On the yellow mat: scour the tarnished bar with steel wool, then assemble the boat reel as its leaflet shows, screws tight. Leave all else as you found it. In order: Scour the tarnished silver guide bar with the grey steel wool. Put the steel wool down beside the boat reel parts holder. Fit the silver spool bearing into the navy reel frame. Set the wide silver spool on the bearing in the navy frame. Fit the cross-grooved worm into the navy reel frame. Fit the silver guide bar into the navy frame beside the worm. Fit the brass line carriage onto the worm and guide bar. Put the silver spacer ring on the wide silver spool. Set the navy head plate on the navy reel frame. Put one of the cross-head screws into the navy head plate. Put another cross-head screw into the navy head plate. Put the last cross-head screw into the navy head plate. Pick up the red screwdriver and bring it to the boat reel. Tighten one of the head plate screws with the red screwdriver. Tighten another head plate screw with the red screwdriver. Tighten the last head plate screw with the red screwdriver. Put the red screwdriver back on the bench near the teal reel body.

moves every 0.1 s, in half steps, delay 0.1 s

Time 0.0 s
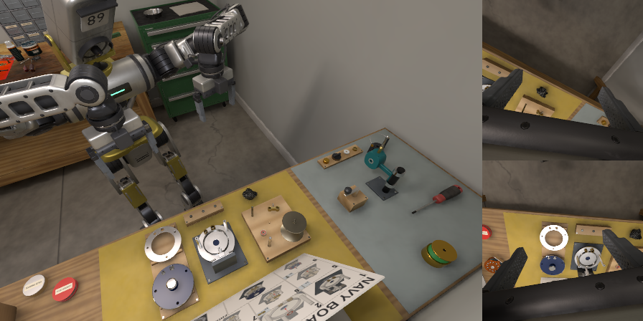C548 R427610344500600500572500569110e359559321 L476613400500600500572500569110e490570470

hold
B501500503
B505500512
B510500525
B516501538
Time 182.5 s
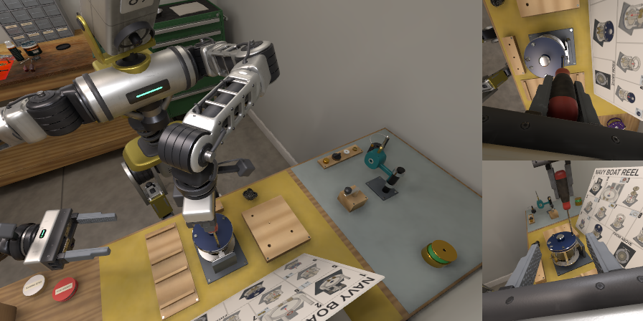C548 R427615299597518518518500402066e316586327 L479613304500600500498500400029e506562371

L500506502500614502500e506512499
L502506502502614502500
L502508500502614500500
L502508500500608500500e504512498
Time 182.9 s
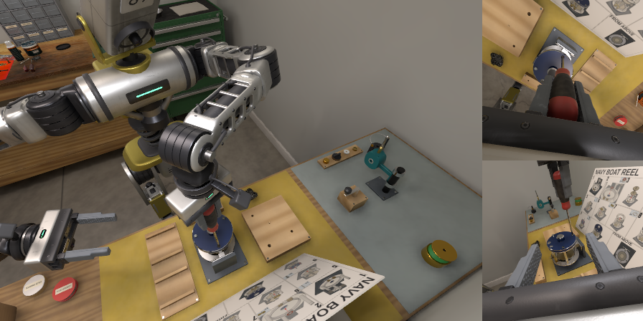C548 R427615299597518518518500402066e316586327 L479613305500600500425500434029e507564371

L502506500500568502500e504506500
L502506500500526502500
L500506500500506500500
hold
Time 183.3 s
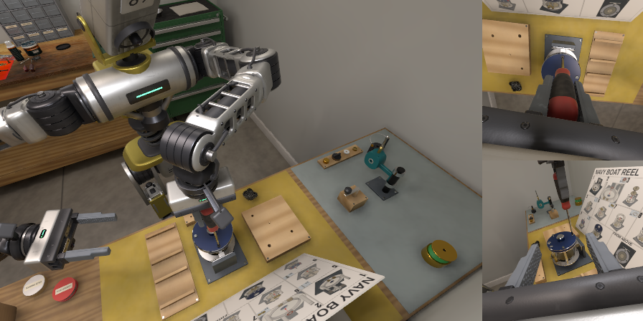C548 R427615299597518518518500402066e316587327 L479613305500600500405500468029e508565371

L500506500500498500500
L500498500500482500500
L500490500500460500500
L500488498500428500500
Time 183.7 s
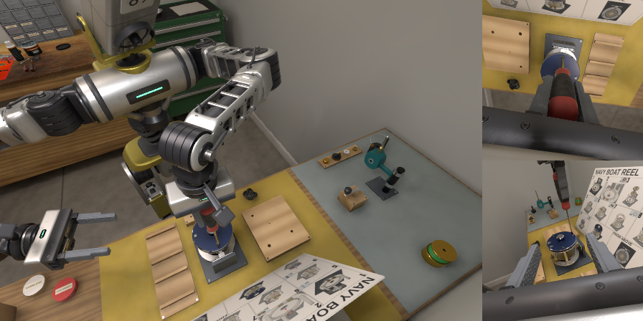C548 R427615299597518518518500402066e316587327 L479613305500600500408500460029e508565371

L498492498500402500500e494486501
L498498500500390500500e494484501
L500500500500386500500
L500500498500386500500
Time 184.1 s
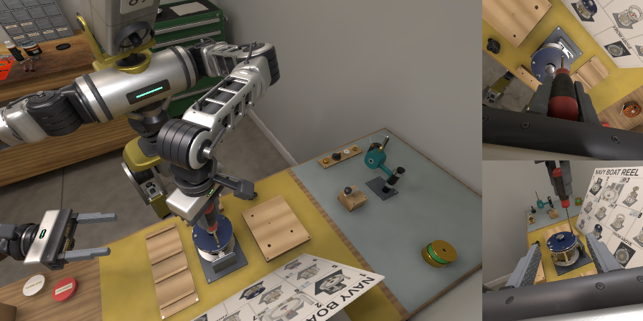C548 R427615299597518518518500402066e316587327 L479612305500600500457500410029e507563371

L500498498500386500500e494486501
L500500498500386500500
L500500498500388500500
L500500498500388500500e494486501
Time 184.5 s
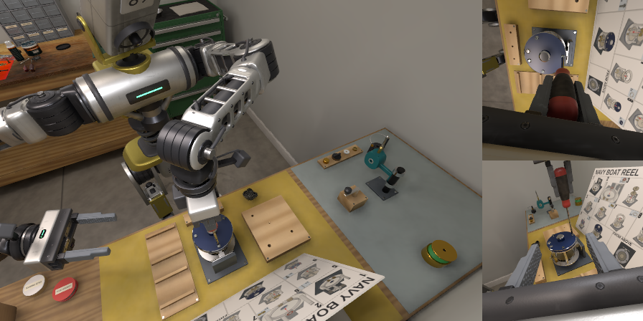C548 R427615299597518518518500402066e316587327 L479612304500600500538500408029e506561371

L500500498500386500500
L500498500500386500500
L502500500500386500500e496486504
L502500500500386500500
